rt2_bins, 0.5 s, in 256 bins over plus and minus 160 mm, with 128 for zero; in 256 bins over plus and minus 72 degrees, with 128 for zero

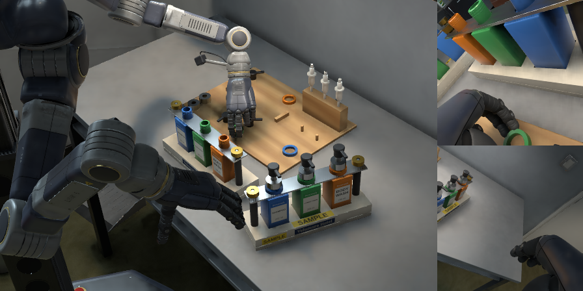R 271 -521 384, 0 0 -100, 98 20 0, 96, tips 15 -12 123, 21 106 124, 4 106 125, -13 107 122, -28 104 102. L 463 167 26, 0 0 -100, 21 98 0, 34, tips 15 -21 124, 24 -70 125, 6 -70 125, -10 -40 65, -21 -39 59. Base. Camera 212 -1287 1160, 10 77 -63, 98 -19 -7

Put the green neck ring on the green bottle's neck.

0 128 128 128 128 128 128 0 128 128 128 128 128 128 128 128 128 128 128 128 128 128 128 127 126 200 128 128 128 206 129 124 127 128 130 127 128 130 127 128 128 124 128 127 125 128 128 128
